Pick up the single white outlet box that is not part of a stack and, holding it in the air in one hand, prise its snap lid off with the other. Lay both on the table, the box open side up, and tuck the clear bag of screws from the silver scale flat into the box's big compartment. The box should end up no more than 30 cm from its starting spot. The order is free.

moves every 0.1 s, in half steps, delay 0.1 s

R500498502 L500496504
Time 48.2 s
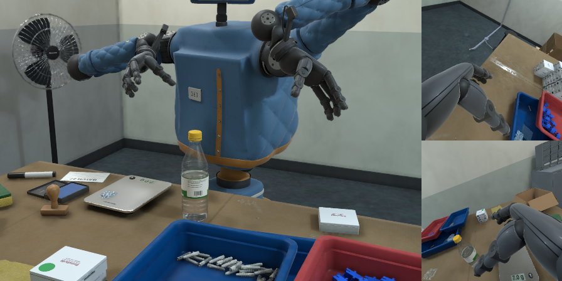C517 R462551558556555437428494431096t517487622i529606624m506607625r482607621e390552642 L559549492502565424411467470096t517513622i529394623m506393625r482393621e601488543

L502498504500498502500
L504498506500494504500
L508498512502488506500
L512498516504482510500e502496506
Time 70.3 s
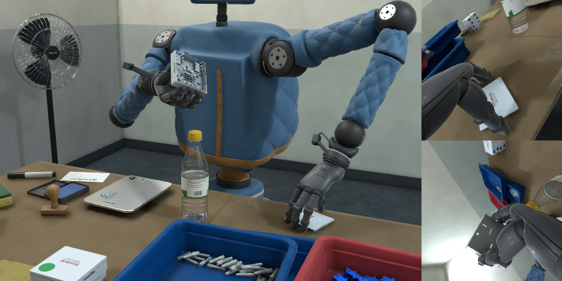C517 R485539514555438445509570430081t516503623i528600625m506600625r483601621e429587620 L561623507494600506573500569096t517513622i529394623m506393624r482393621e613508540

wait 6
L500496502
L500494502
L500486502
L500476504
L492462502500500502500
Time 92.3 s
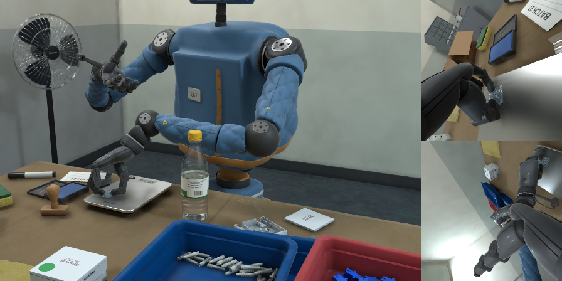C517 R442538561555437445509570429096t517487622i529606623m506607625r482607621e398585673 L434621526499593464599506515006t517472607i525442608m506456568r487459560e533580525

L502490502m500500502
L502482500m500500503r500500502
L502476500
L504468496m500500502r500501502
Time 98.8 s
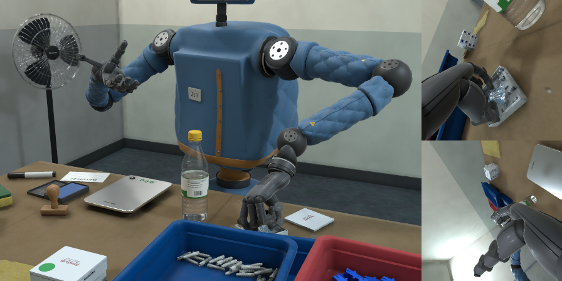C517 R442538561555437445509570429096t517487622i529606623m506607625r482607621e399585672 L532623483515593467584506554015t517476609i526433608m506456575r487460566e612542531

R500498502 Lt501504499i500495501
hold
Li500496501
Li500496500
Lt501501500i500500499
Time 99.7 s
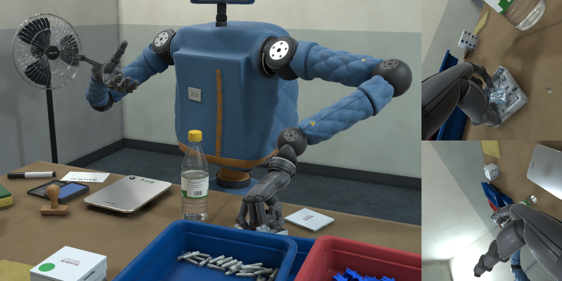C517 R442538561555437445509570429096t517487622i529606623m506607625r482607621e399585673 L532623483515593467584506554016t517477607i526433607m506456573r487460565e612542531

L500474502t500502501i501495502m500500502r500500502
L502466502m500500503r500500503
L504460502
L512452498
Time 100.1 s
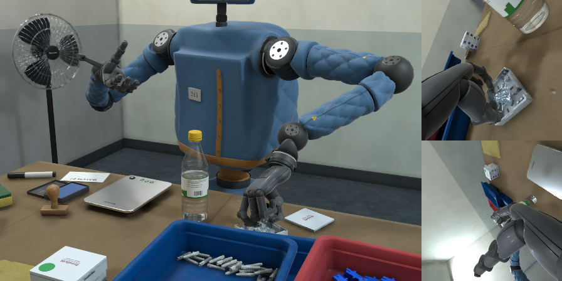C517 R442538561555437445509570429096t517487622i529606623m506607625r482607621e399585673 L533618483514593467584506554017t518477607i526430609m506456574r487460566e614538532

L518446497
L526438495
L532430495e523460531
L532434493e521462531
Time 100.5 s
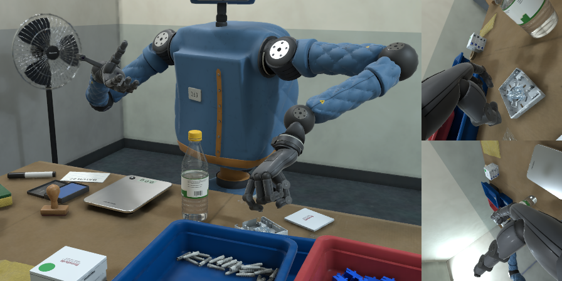C517 R442538561555437445509570429096t517487622i529606623m506607625r482607621e399585673 L537606481514593467584506554018t517478608i526429609m506456575r487460567e618529538

L528442495e515464526
L520458497
L512470498
L508484500
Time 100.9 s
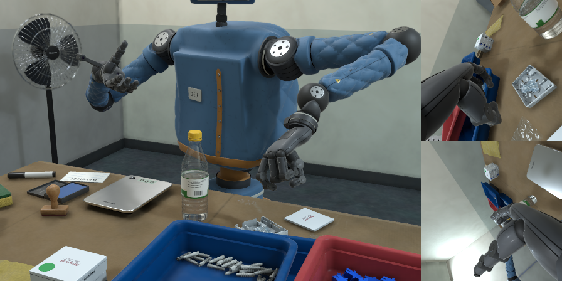C517 R442538561555437445509570429096t517487622i529606623m506607625r482607621e398585673 L543595480514593467584506554018t517478608i526429609m506456575r487460567e621522542

hold
hold
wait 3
L502498504
hold
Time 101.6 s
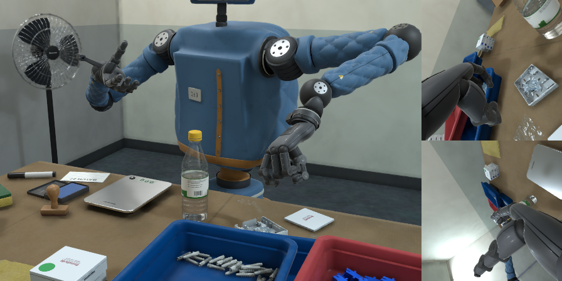C517 R442538561555437445509570429096t517487622i529606623m506607625r482607621e398585672 L543594480514593467584506554018t517478608i526429609m506456575r487460567e621521543

L500498504
hold
hold
hold
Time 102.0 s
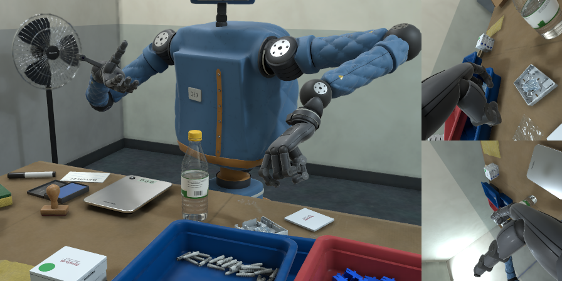C517 R442538561555437445509570429096t517487622i529606623m506607625r482607621e398585672 L544594480514593467584506554018t517478608i526429609m506456575r487460567e621521543

hold
hold
hold
hold
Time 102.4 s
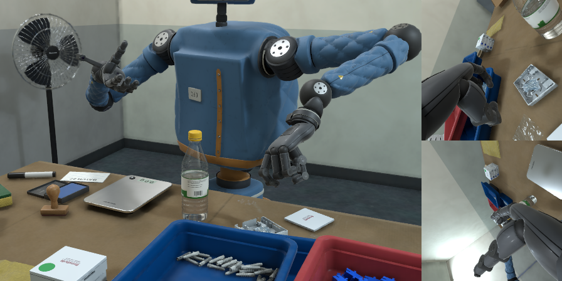C517 R442538561555437445509570429096t517487622i529606623m506607625r482607621e398585672 L543594480514593467584506554018t517478608i526429609m506456575r487460567e621521543

done
